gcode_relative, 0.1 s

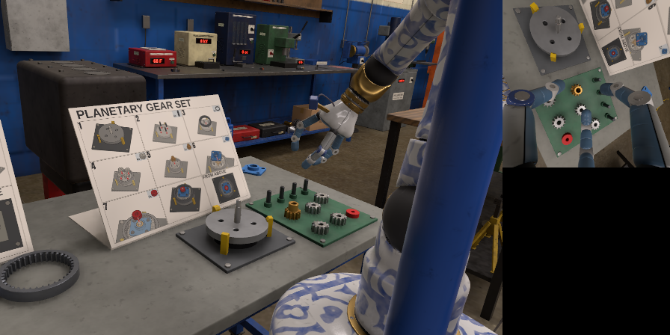R 472 -98 169, 35 41 -84, 84 -54 9, 57, tips 0 -44 147, 28 16 147, -28 16 147. Base. Camera -254 447 444, 83 -46 -33, -46 -88 7

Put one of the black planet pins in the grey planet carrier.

G91 G1 X11.6 Y4.8 Z-8.7 A-2.3 B2.7 C-0.9 S41.5
M100 (thumb) 0.0 3.3 0.0
